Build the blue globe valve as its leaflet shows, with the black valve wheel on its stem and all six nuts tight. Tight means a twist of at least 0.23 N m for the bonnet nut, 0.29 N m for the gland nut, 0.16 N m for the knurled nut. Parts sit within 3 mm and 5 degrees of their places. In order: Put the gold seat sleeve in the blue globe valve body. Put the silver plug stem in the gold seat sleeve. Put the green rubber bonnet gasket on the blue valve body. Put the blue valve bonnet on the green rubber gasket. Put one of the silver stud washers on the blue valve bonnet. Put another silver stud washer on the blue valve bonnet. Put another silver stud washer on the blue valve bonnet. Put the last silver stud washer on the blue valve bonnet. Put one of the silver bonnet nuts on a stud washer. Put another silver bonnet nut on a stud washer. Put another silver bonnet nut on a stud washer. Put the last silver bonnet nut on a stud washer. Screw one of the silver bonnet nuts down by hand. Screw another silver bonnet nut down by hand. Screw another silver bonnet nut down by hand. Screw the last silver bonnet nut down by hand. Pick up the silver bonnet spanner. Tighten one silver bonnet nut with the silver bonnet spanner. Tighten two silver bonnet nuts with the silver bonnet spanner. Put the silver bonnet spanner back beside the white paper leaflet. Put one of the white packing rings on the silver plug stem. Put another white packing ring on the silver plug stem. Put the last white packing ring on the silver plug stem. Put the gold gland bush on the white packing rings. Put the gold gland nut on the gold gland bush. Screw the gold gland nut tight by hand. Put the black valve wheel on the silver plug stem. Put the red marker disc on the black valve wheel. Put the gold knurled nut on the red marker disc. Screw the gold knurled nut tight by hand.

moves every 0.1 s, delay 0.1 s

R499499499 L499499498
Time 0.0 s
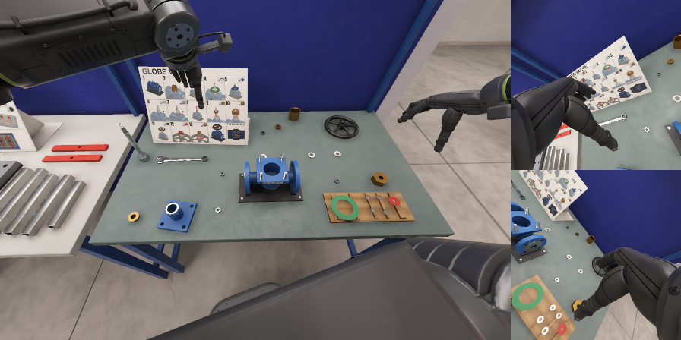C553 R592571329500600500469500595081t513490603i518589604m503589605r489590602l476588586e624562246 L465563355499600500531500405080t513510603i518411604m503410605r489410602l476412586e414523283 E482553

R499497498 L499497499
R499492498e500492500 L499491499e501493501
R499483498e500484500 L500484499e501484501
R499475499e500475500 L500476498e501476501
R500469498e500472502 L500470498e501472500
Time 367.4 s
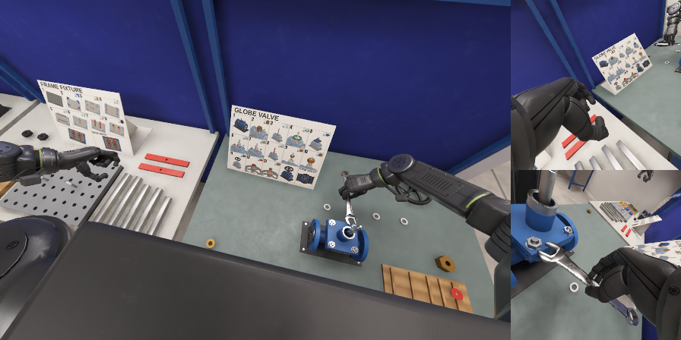C559 R587663318499600494400499506012t512525604i519551605m504550604r492536547l482535542e613579261 L397618320539592491447514416015t514480590i514441592m506464562r492466555l482467550e373543243 E513559

R504500496499501500500t500521492
R501500496499500500500
R498500497500498500500
R495499498500497500500
R494499498500495500500
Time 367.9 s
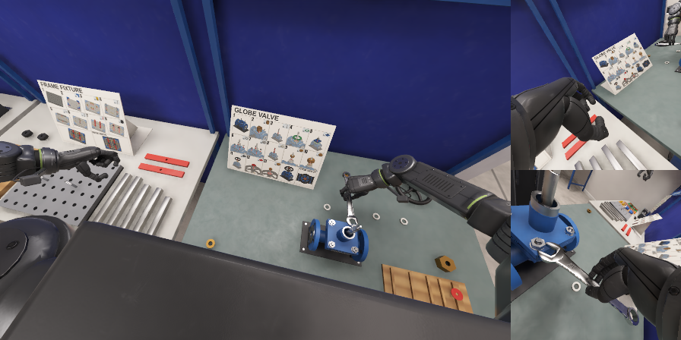C559 R587663317499600494400499506012t512525604i519551605m504550605r492536547l482535542e614579260 L397618320539592491447514416015t514480590i514441592m506464562r492466555l482467550e373543243 E513559

R493499498500494500500
R493499498500493500500
R493499498500492500500
R493499498500492500500
R493499498500492500500
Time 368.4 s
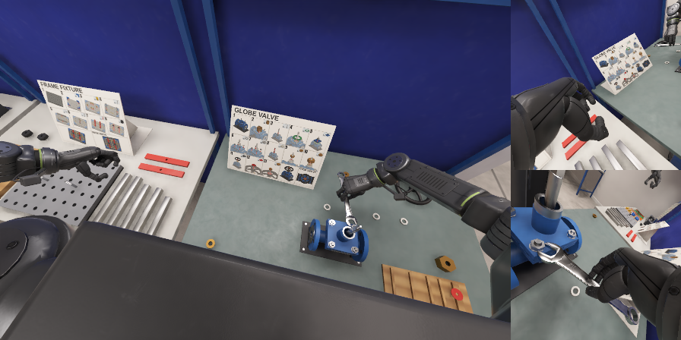C559 R584663317499600493400499496012t511525604i519551605m504550605r492536547l482535542e612579262 L397618320539592491447514416015t514480590i514441592m506464562r492466555l482467550e373543243 E513559

R494499498500492500500
R494499497500492500500
R494499497500492500500
R496499496i499489496m501491496e498497505
R500499496500497500500
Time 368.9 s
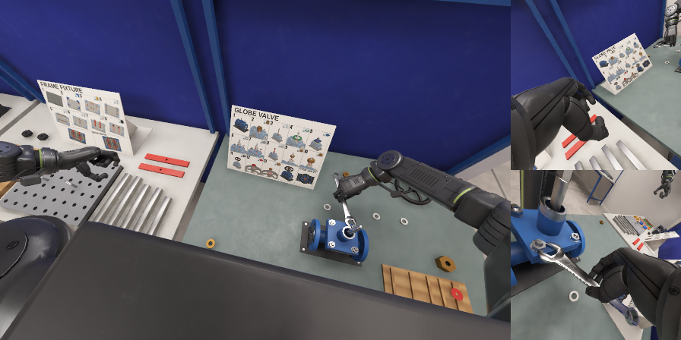C559 R581663316500600493401499485012t511525604i519551605m504550605r492536547l482535542e611580264 L397618320539592491447514416015t514480590i514441592m506464562r492466555l482467550e373543243 E513559

R502499495
R503499494
R504499493t501520493i499490496m499491496
R504500492
R500500499
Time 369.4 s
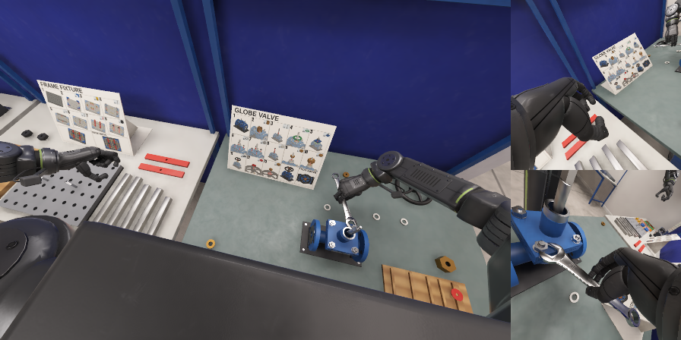C559 R582663315500600493401499483013t511525604i520551605m506550605r492536547l482535542e612579263 L397618319539592491447514416015t514480590i514441592m506464562r492466555l482467550e373543242 E513559

hold
hold
hold
hold
hold
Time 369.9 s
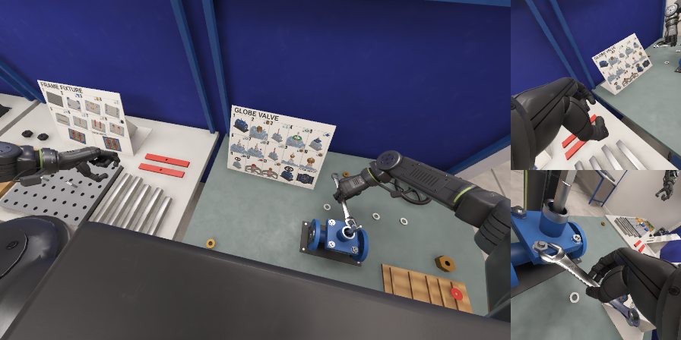C559 R581663316500600493401499483013t511525604i520551605m505550605r492536547l482535542e611579265 L397618320539592491447514416015t514480590i514441592m506464562r492466555l482467550e373543243 E513559

R501499502
R500498505t503520493i498490497
R499498507
R499498506
R499499505
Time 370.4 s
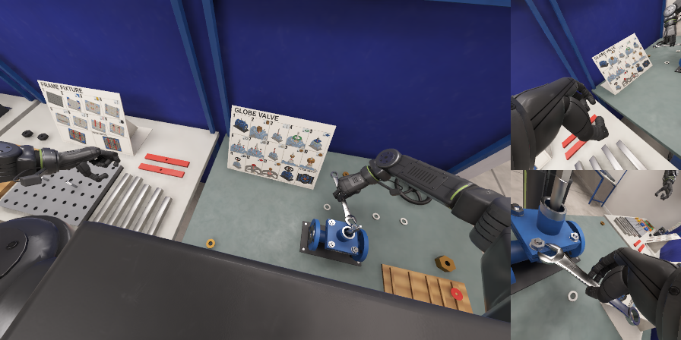C559 R581663317500600493401499483013t511525604i520551605m505550605r492536547l482535542e610579266 L397618320539592491447514416015t514480590i514441592m506464562r492466555l482467550e373543243 E513559

hold
R500499501t503519493m499492496
Rt503519494i499491497
hold
Rt504519494
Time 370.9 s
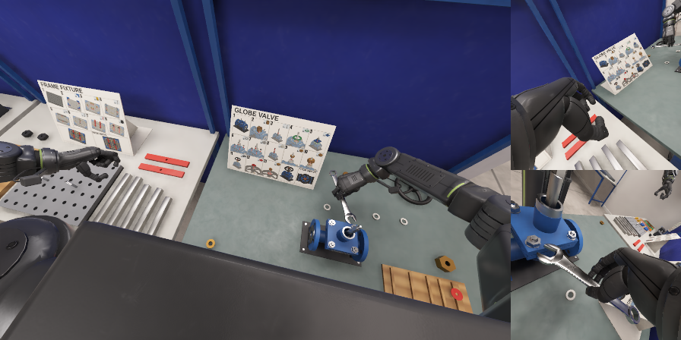C559 R581663319501600493401499483013t511525604i520551605m505550605r492536547l482535542e609580267 L397618320539592491447514416015t514480590i514441592m506464562r492466555l482467550e373543243 E513559

hold
hold
R502499498500502500500t503517494i498492497m500493497
R504499498500504500500
R506499497500507500500
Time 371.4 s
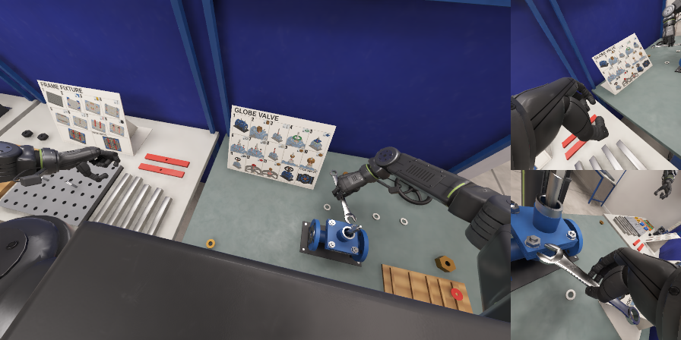C559 R581663319500600493401499484013t512525604i520551605m505550605r492536547l482535542e609580267 L397618320539592491447514416015t514480590i514441592m506464562r492466555l482467550e373543243 E513559

R507499497499508500500t503518494i499491497m499492497
R507500497499508500500t503520493i498490496m499491496
R507500498499508500500
R507499498499508500500t504520493
R508499498499509500500
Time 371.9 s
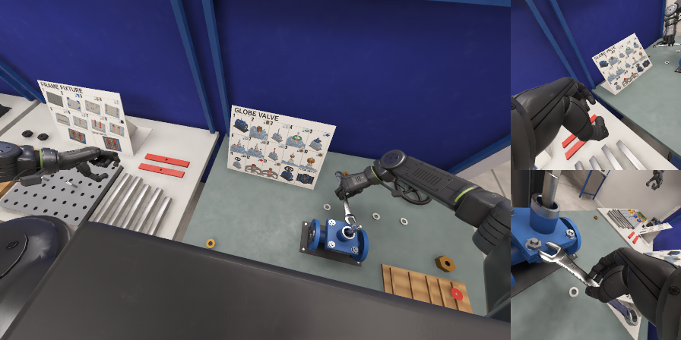C559 R584663318500600492400499496013t512525604i519551605m505550605r492536547l482535542e611580264 L397618320539592491447514416015t514480590i514441592m506464562r492466555l482467550e373543243 E513559

R507499497499508500500t504521492i499489496
R507499497499508500500t503522492
R507499497499508500500
R507500497499508500500
R506500497500507500500
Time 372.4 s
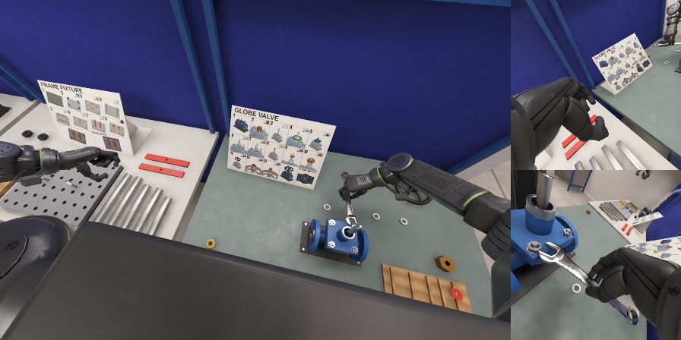C559 R587663317499599490400499509013t512525604i520551605m505550605r492536547l482535542e613579262 L397618320539592491447514416015t514480590i514441592m506464562r492466555l482467550e373543243 E513559

R504500497t504521493
R501499497500501500500
R498499497500498500500
R495499497500497500500t504519493i498490497m500492496
R494499497500495500500t504518494i498491497
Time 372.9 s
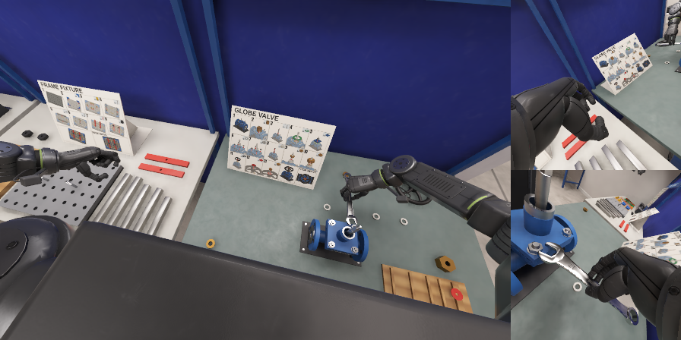C559 R587663317498599490401500512013t512525604i520551605m505550605r492536547l482535542e614579260 L397618320539592491447514416015t514480590i514441592m506464562r492466555l482467550e373543243 E513559

R493499497500494500500
R493499497500493500500t504517494
R493500497500492500500
R493500497500492500500e495499509
R493499496500492500500t505519494
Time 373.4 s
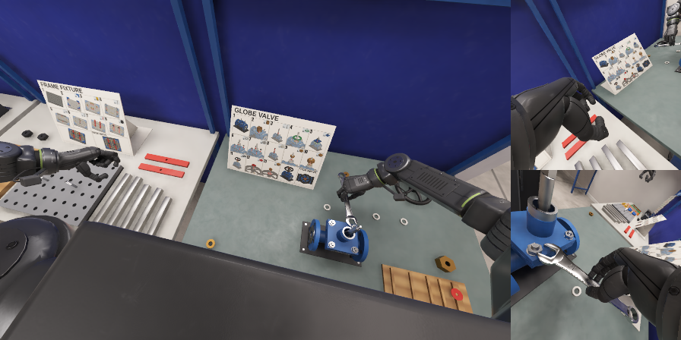C559 R584663316499599490400500503013t511525604i519551605m505550605r492536547l482535542e613579261 L397618319539592491447514416015t514480590i514441592m506464562r492466555l482467550e373543243 E513559

R493499496500492500500t505520493i499490497m499491496
R493499496500491500500
R494499496500492500500
R497499496t505519493i498491496
R500499496
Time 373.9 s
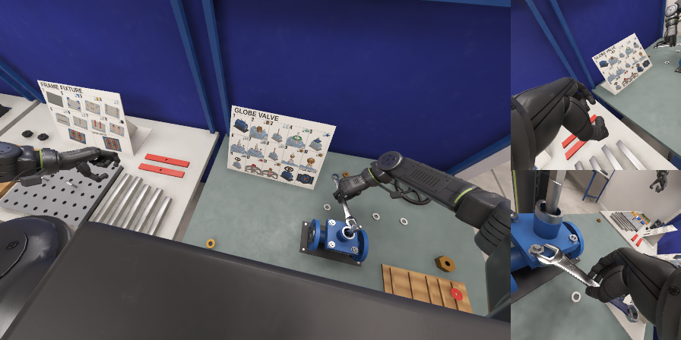C559 R581663315501599490400500490013t511525604i520551606m504550605r492536547l482535542e611579264 L397618319539592491447514416015t514480590i514441592m506464562r492466555l482467550e373543243 E513559

R502499495
R503499495t505520493i499490497
R503499495t505523491i499489496m500490495
R503499494
R503499494t505522492
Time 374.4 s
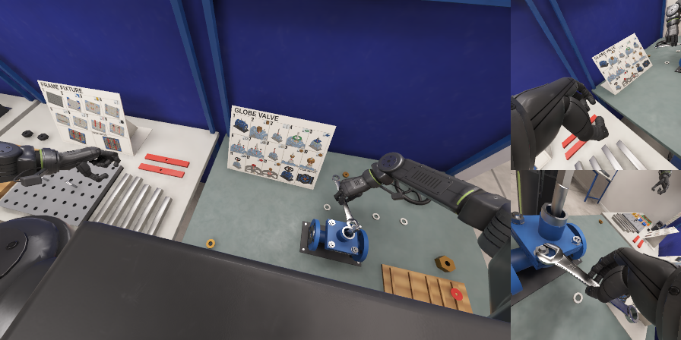C559 R582663314501599490401500490013t512525604i520551605m505550605r492536547l482535542e612579263 L397618320539592491447514416015t514480590i514441592m506464562r492466555l482467550e373543243 E513559

R502499494
Rt504521492i498490496
Rt504520493m500491496
hold
hold
R502499499i498491497
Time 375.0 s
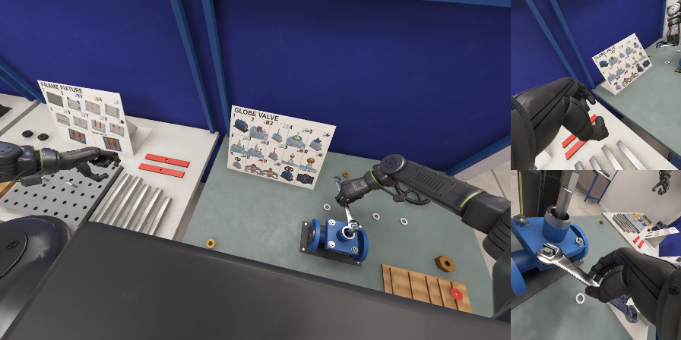C559 R583663312501599490401500490013t512525604i521551605m506550605r492536547l482535542e613579262 L397618320539592491447514416015t514480590i514441592m506464562r492466555l482467550e373543243 E513559

R504499499500503501500t504519493
R506499499500507502500
R508500499500509503500
R508500499500510503500
R508500498500509502500
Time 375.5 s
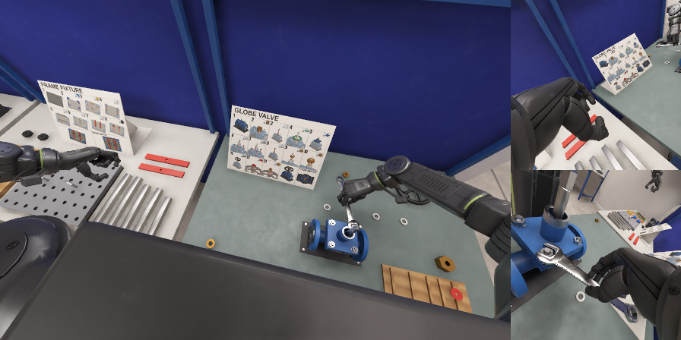C559 R585663313497599490400497497013t512525604i520551605m506550605r492536547l482535542e613579260 L397618320539592491447514416015t514480590i514441592m506464562r492466555l482467550e373543243 E513559

R508499499500509501500
R508499498500509500500
R508499498500509500500
R508499498500509500500
R507499498500509500500
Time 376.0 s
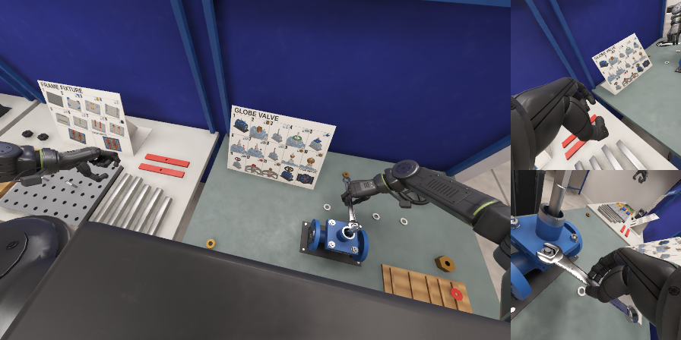C559 R588663312495599490401496511013t512525604i520551605m506550605r492536547l482535542e615579257 L397618320539592491447514416015t514480590i514441592m506464562r492466555l482467550e373543243 E513559

R508499497500509500500
R508499497500510500500
R508499497500510500500
R508500497500509500500e505496494
R508499496500509500500e505495494
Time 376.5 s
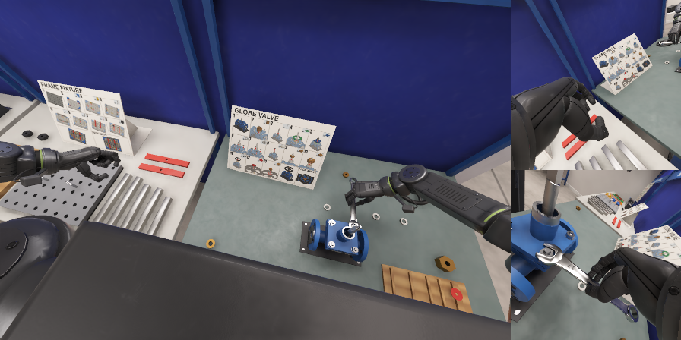C559 R591663312494599490403496525013t512526604i520551605m506551605r492536547l482535542e617578253 L397618320539592491447514416015t514480590i514441592m506464562r492466555l482467550e373543243 E513559

R507499496500509500500
R507499496500509500500
R508500496500509500500
R508500495501509500500
R508499495501509500500
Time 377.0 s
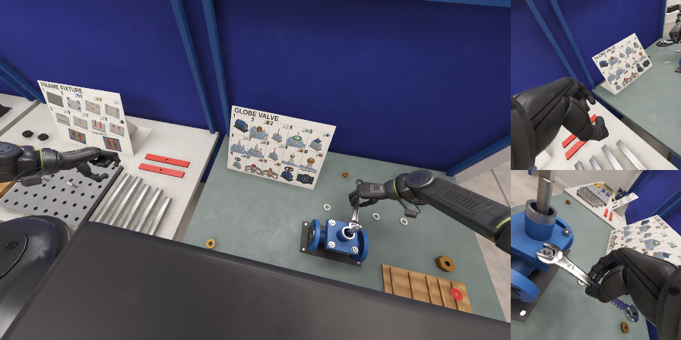C559 R594664311492599491408496538013t512526604i520551605m506551605r492536547l482535542e619577250 L397619320539592491447514416015t514480590i514441592m506464562r492466555l482467550e373543243 E513559

R508499495500509500500
R507499495500509500500t505519493i498490496
R507499494500509500500
R507499494500509500500
R507499494500509500500t505520493i498489496m499489495
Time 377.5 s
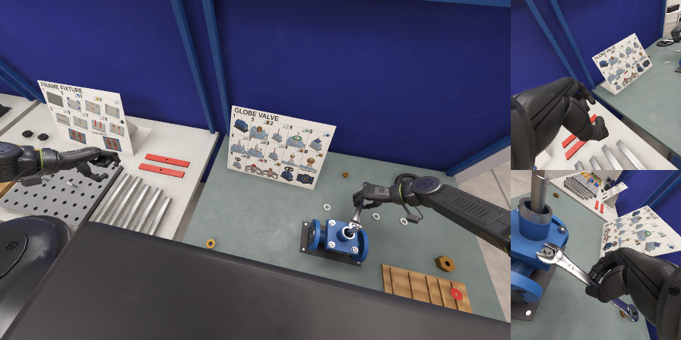C559 R597663310491599493414496551013t512526604i520551605m506551605r492536547l482535542e621576245 L397619320539592491447514416015t514480590i514441592m506464562r492466555l482467550e373543243 E513559

R499499499500498500500
hold
hold
hold
Rt505521492i498489496
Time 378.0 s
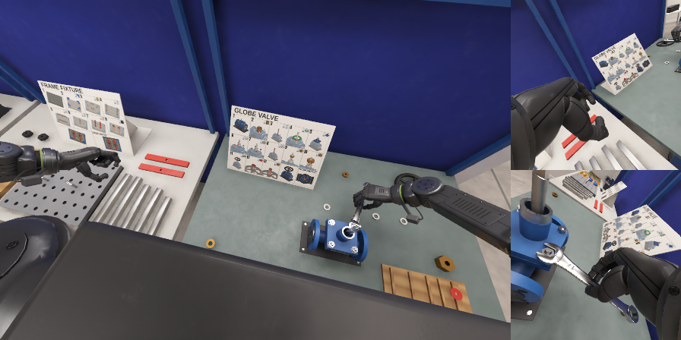C559 R596663310491599493414496550013t513526604i520551605m506550605r492536547l482535542e621576245 L397618320539592491447514416015t514480590i514441592m506464562r492466555l482467550e373543243 E513559

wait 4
Rt505520493i498490497
hold
hold
Rt504519493
hold
Rt504517494i499491497m498491496
R499499500
Ri499492497
Rm500492496
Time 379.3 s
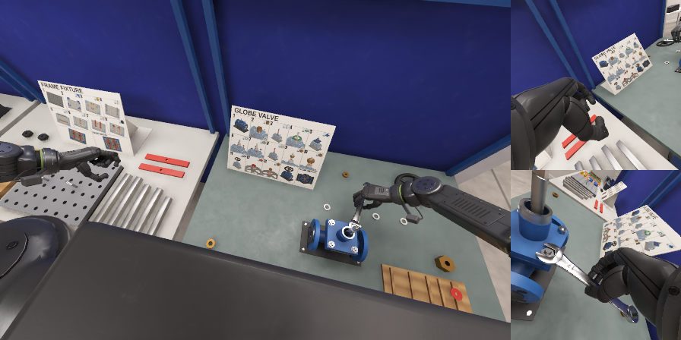C559 R596663310491599493414496550013t513525604i520551605m504550605r492536547l482535542e621576245 L397618320539592491447514416015t514480590i514441592m506464562r492466555l482467550e373544243 E513559

hold
Rt504519494i499491497
R501499498t504520493m500491496
R504500496500505500500i498491497
R508500494500510500500
R508499494500509500500t504519494
hold
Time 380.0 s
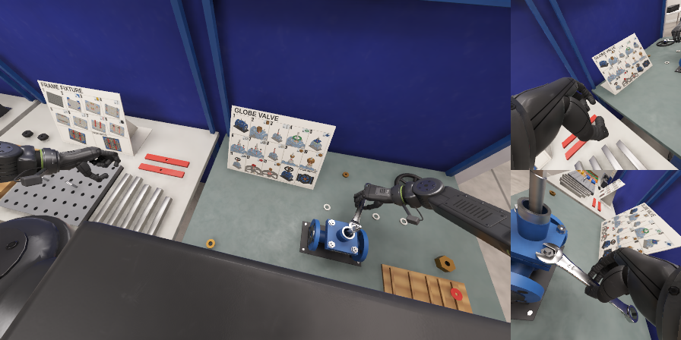C559 R597664309491599493416496554013t513525604i520551605m505550605r492536547l482535542e622576244 L397618320539592491447514416015t514480590i514441592m506464562r492466555l482467550e373543243 E513559

R503499497500502500500t504517494
Rt504516495
Rt504515495i499491497m499491496
hold
hold
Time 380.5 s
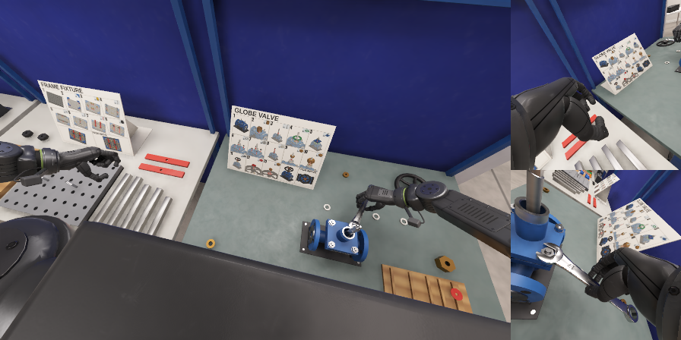C559 R598664308491599493419496558013t513526604i520551606m505551605r492536547l482535542e622575242 L397618320539592491447514416015t514480590i514441592m506464562r492466555l482467550e373543243 E513559

R503499497500505500500
R505499495500509500500
R505499495
hold
R503500497t503516494
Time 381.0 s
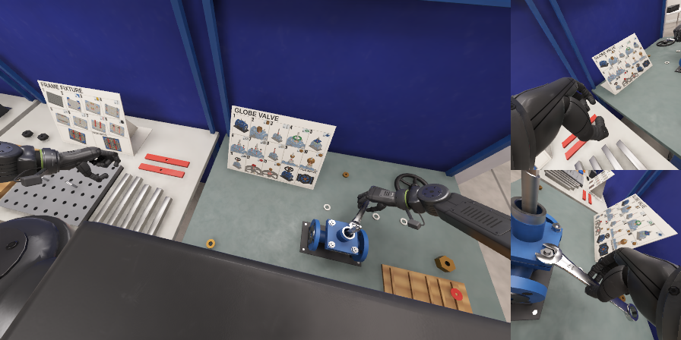C559 R599663308490599494423496564013t513526604i521551606m504551605r492536547l482535542e623574240 L397619320539592491447514416015t514480590i514441592m506464562r492466555l482467550e373543243 E513559

hold
hold
Rt504518494i497489496m500489495
Rt504519493
R501500498500501500500t504520492i498488495m500489494
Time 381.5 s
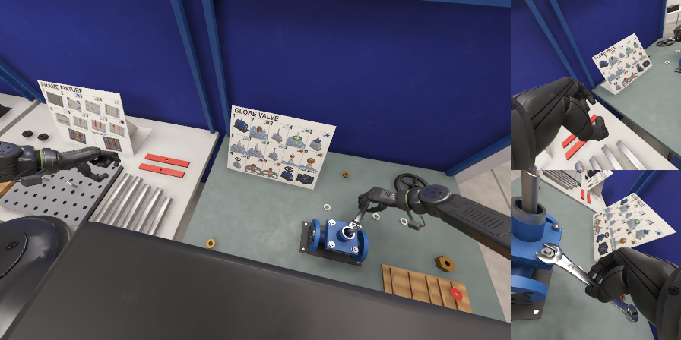C559 R600663308490599494424496564013t513526604i521552606m505551605r492536547l482535542e623574240 L397618320539592491447514416015t514480590i514441592m506464562r492466555l482467550e373543243 E513559

R503500496500504500500t504520493
R504499495500506500500
R506499493500508500500t504521492m499488495
R506499493500509500500
R507499492500509500500
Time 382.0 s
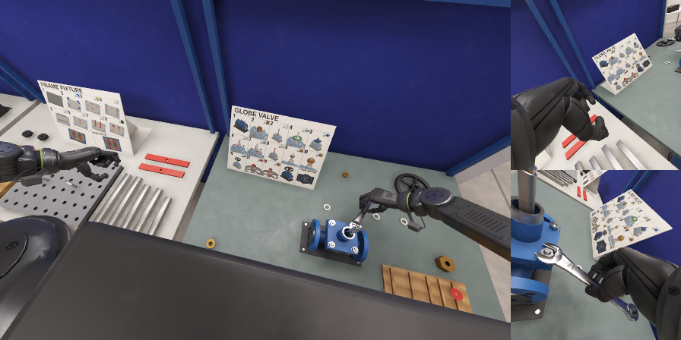C559 R601663307490599495428496569012t513526604i521552605m505551605r492536547l482535542e624574238 L397619320539592491447514416015t514480590i514441592m506464562r492466555l482467550e373543243 E513559

R507500492500509500500t504519493m500487494
R507500491500509500500
R507500491500510500500
R500499500500498500500t504517494
hold
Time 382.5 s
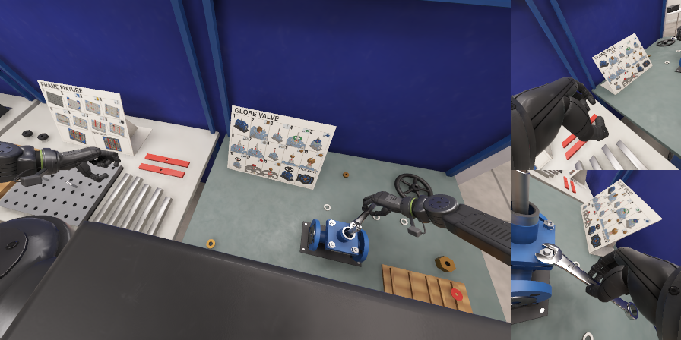C559 R603663304489599496438496578012t512527604i521552605m505552606r492536547l482535542e625572234 L397619319539592491447514416015t514480590i514441592m506464562r492466555l482467550e373543243 E513559

hold
hold
R500499499t503519493i497489496m500489494
hold
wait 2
Rt504520493
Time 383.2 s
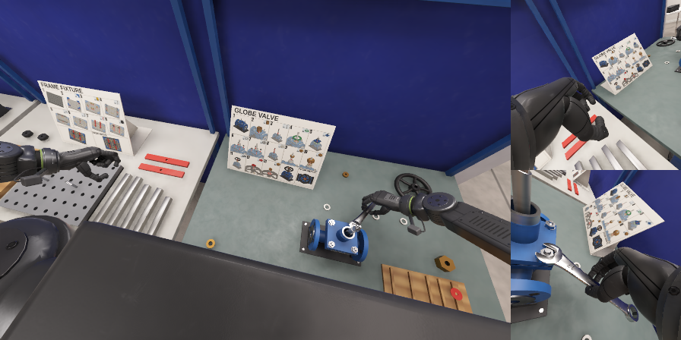C559 R602663306489599496434496575013t513526604i520551605m506550605r492536547l482535542e624573236 L397618320539592491447514416015t514480590i514441592m506464562r492466555l482467550e373544243 E513559

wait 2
R503499495500505500500
R506499491500510500500
R506499491500510500500
hold
Rt504517493i498487495m499486493
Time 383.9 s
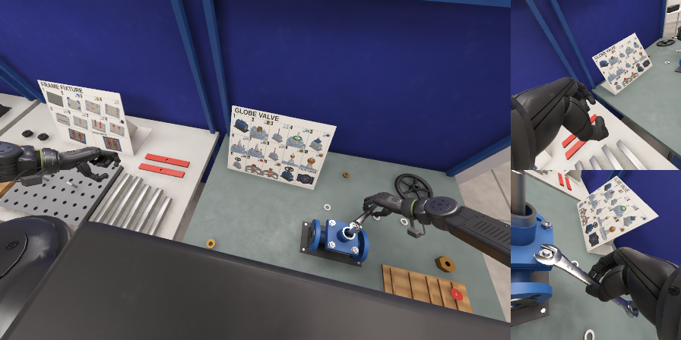C559 R603663304489599497441496581012t512528604i520552605m506553605r492536547l482535542e626572233 L397619319539592491447514416015t514480590i514441592m506464562r492466555l482467550e373543243 E513559

hold
hold
Rt504518493i497486495m498484493
Rt504519493i497485495
R502500496500499500500m497483492
R501500497500497500500
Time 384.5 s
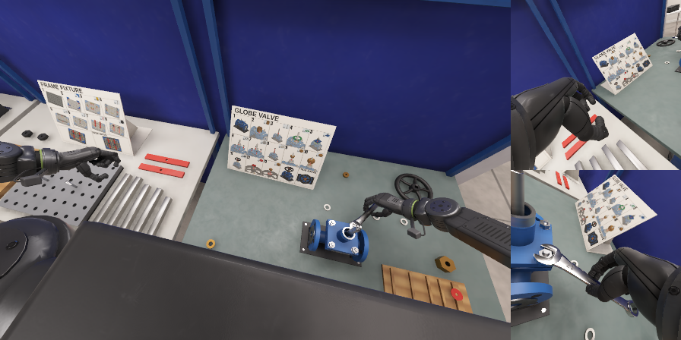C559 R603663304489599497442496581012t513528604i521553606m508553605r492536547l482535542e626571232 L397619319539592491447514416015t514480590i514441592m506464562r492466555l482467550e373543242 E513559

R499500499500494500500t504518493m497484492
R498500501500492500500t504517494i497486495m498485493
R497500502500491500500t504517494i497487495m498486493
R497500502498493499500t504517494i498488496m498488494
R497499502497495498500t503517494i498489496m499489495
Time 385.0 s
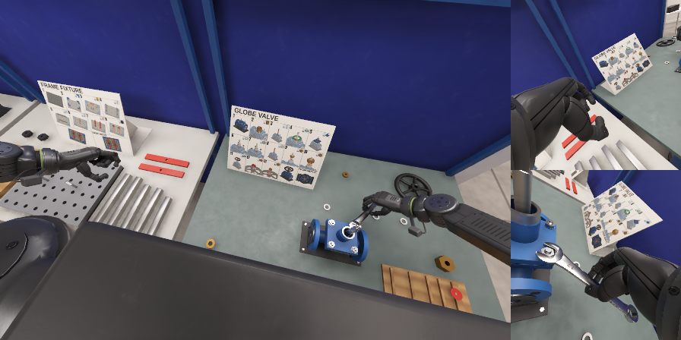C559 R602663305489599496434496575012t513526604i520551605m505550605r492536547l482535542e625573235 L397618320539592491447514416015t514480590i514441592m506464562r492466555l482467550e373543243 E513559

R499499503m500491496
R501499503i498490497
R503499505
R505499506
R506499508
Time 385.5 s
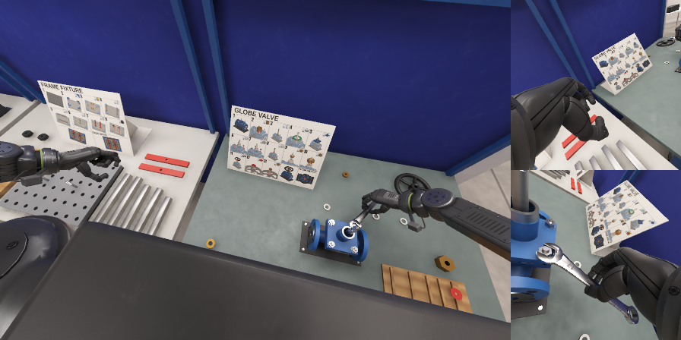C559 R603663307491599493432499573013t513525604i520551606m505550605r492536547l482535542e624573238 L397618320539592491447514416015t514480590i514441592m506464562r492466555l482467550e373544243 E513559

R506499508t502517494i498491496
R506497508t502516495
R505496507i498492497m500492497
R504496505t502518494i499491497m500492496
R503496503t502520493m499492496
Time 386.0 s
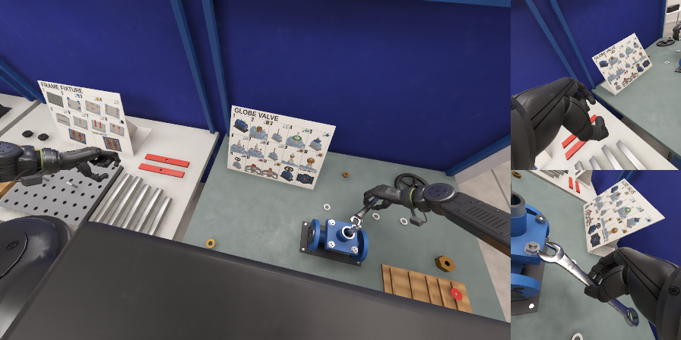C559 R605663311491599493432499573013t513525605i520551605m505550605r492536547l482535542e623574240 L397618320539592491447514416015t514480590i514441592m506464562r492466555l482467550e373543243 E513559

Rt502519493
hold
hold
Rt502519493i498490496m500491496
Rt502520493
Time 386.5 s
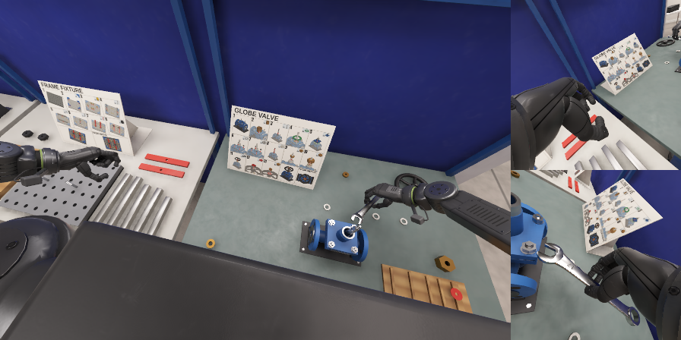C559 R606662311491599493432499573013t513525604i521551605m504550605r492536547l482535542e623574241 L397618320539592491447514416015t514480590i514441592m506464562r492466555l482467550e373544243 E513559

Ri497489496
Rt502521492
hold
hold
hold
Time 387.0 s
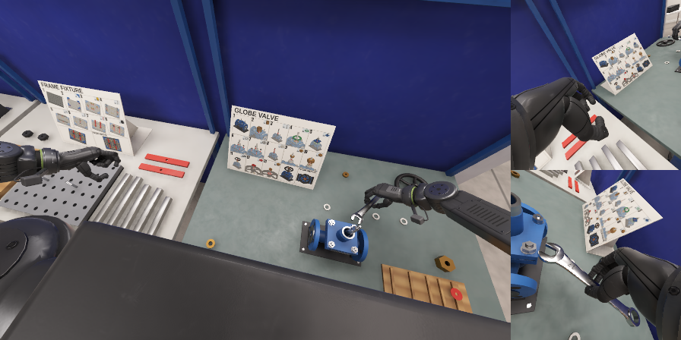C559 R606662311491599493432499573013t513525604i519551605m505550605r492536547l482535542e623574241 L397618320539592491447514416015t514480590i514441592m506464562r492466555l482467550e373544243 E513559

Re498508495
Re496515490
R500499499e495518488
Rt501520493m500490495e494520488
Re492521489
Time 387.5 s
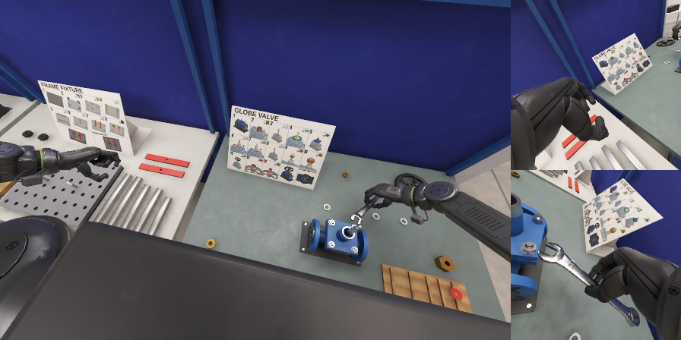C559 R605662311491599493432499573012t513525604i519551605m505550605r492536547l482535542e622578238 L397618320539592491447514416015t514480590i514441592m506464562r492466555l482467550e373543243 E513559

Re490523489
Re488524489
Re486526490
Rt501519494i499490497m500491496e484528491
R500499499e481529492
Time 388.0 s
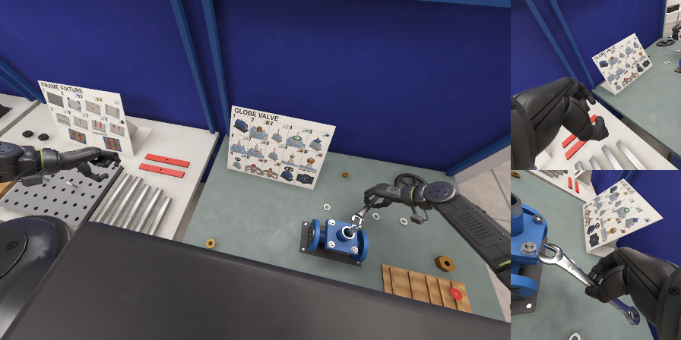C559 R605662311491599493432499573013t512525604i519551605m505550605r492536547l482535542e617588233 L397619320539592491447514416015t514480590i514441592m506464562r492466555l482467550e373544243 E513559

R500497499e483525494
R500490499t502517494i499492497m499492496e491513495
R500483499500502499500t502515495i499494497m499493496
R501478499500508499500t502514496i499494498m499493497
R501477499500514500500t503516495i499494498
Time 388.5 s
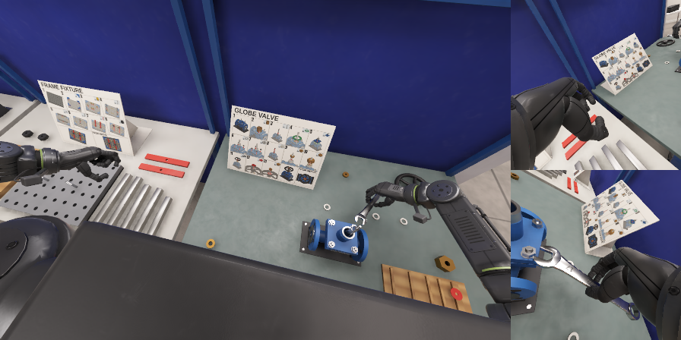C559 R605659311492599493433500574013t511524604i520550605m506550605r492536547l482535542e612596229 L397618320539592491447514416015t514480590i514441592m506464562r492466555l482467550e373543243 E513559

R500478499500518500500t503520493i498491497m499491496
R500480498500520500500
R499482496500522500500t503521493i498490496m499489495
R499484492500522500500i498489496
R498487488500522500500
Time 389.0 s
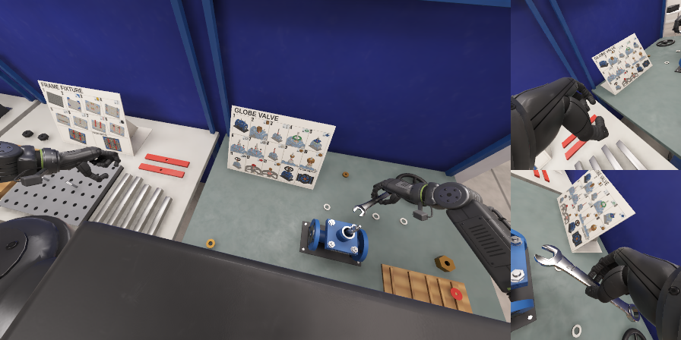C559 R606650311491599495458500591013t512525604i520550605m505550605r492536547l482535542e616591222 L397618320539592491447514416015t514480590i514441592m506464562r492466555l482467550e373544243 E513559

R497490484500522501500
R496494482500522501500t503520494m500490496
R496496480500522501500
R495499480499522500500t503519494i499491497m500491496
R496500480499522500500t502517494i499492497m499492496
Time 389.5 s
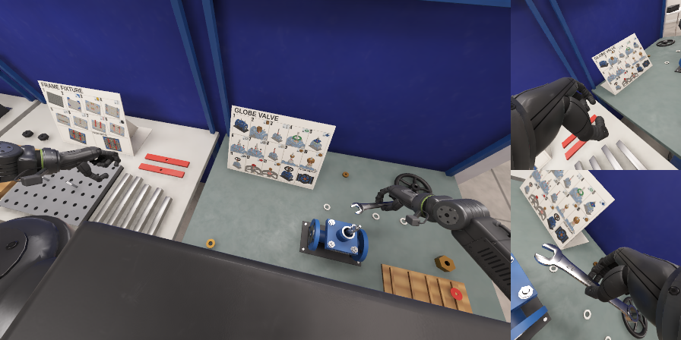C559 R604647304489599499490500600013t512525605i519550605m506550605r492536547l482535542e619584211 L397618320539592491447514416015t514480590i514441592m506464562r492466555l482467550e373544244 E513559

R496501481500522500500t502515496i499493498m499493497
R496501481500522500500t502514496i499494498
R496502481500522500500t502513496m499494497
R497502481499522500500
R497503481499522500500
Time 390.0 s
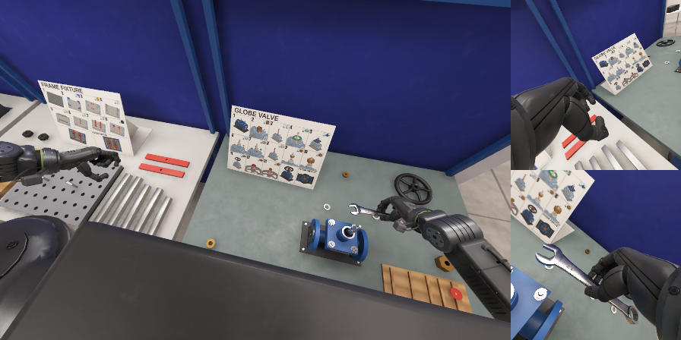C559 R602647296489599502523501597013t512524605i520550605m505550605r492536547l482535542e613588201 L397618320539592491447514416015t514480590i514441592m506464562r492466555l482467550e373544244 E513559

R497503480499522499500t501515496i499493498
R496504481499522499500t502518494i499492497m500493497
R496503481499522500500
R496504481499522500500
R497504481500523500500
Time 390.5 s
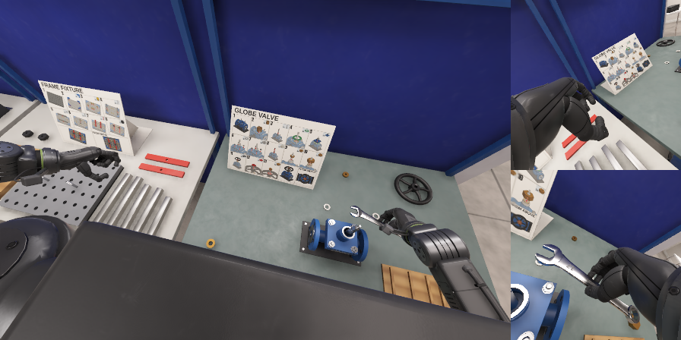C559 R601649288491599504554502584013t512525605i520551605m504550605r492536547l482535542e600598192 L397618320539592491447514416015t514480590i514441592m506464562r492466555l482467550e373544244 E513559

R496504481499522500500i498491497m500492496
R496504481499522500500
R496504481499522500500
R496504482499522500500
R496504482499522500500
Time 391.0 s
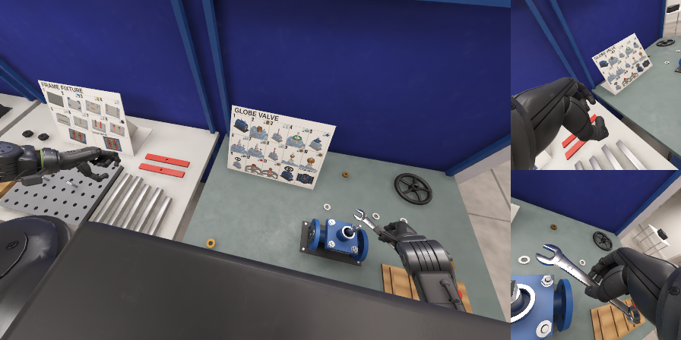C559 R600650280493600507579502561013t512525605i520551605m505550605r492536547l482535542e585606187 L397618320539592491447514416015t514480590i514441592m506464562r492466555l482467550e373544244 E513559

R495505480499521500500
R494506475499518500500e472503488
R493508468499513500500e476493479
R492509459e479481467
R491510454e479473460
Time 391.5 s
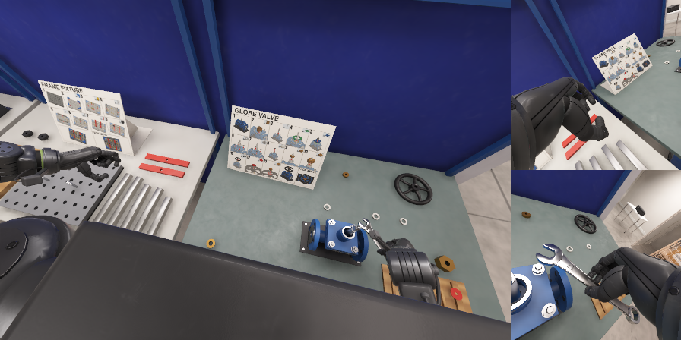C559 R597653269495600508593502537013t512525605i520551605m505550605r492536547l482535542e572608182 L397619320539592491447514416015t514480590i514441592m506464562r492466555l482467550e373544244 E513559

R492511453500501500500e481469461
R492512458
R494512465
R496511473
R497511480
